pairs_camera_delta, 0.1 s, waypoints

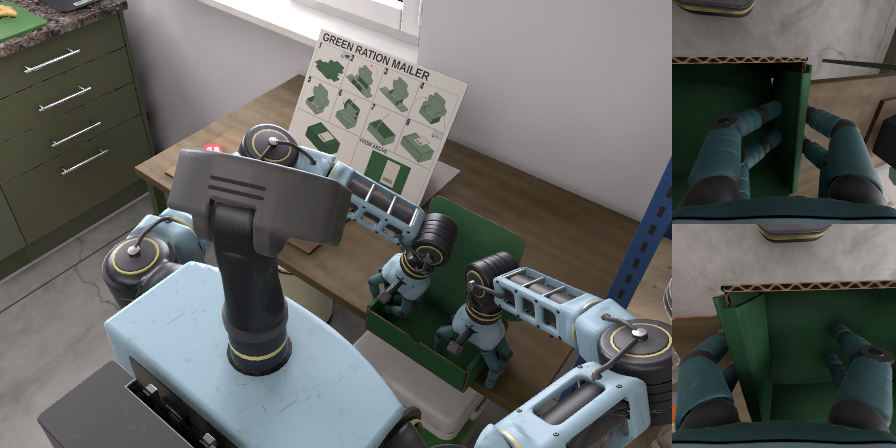R 242 244 1130, -2 73 69, -75 -46 47, 92, tips 19 -54 131, 19 55 131, -19 55 131, -19 -52 132. L 101 146 1202, -28 54 79, -71 -67 20, 4, tips 19 12 128, 19 -9 127, -19 -9 127, -19 12 128. Base. Camera 1815, 1 -74 -68

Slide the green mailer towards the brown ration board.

R: position x=+0 y=-22 z=-20 rotation rx=-0.4 ry=+0.9 rz=-0.5 grip=-1 thumb thumb_x=+0 thumb_y=+1 thumb_z=+0 index index_x=+0 index_y=-1 index_z=+1 middle middle_x=+0 middle_y=-2 middle_z=+1 ring ring_x=+0 ring_y=-1 ring_z=-1 | L: position x=+1 y=-1 z=-1 rotation rx=-2.1 ry=+1.6 rz=-1.7 grip=-4 thumb thumb_x=+0 thumb_y=-14 thumb_z=-6 index index_x=+0 index_y=+18 index_z=-10 middle middle_x=+0 middle_y=+18 middle_z=-10 ring ring_x=+0 ring_y=-24 ring_z=-12 | base forward=+0 left=+0 turn_left=+0.0
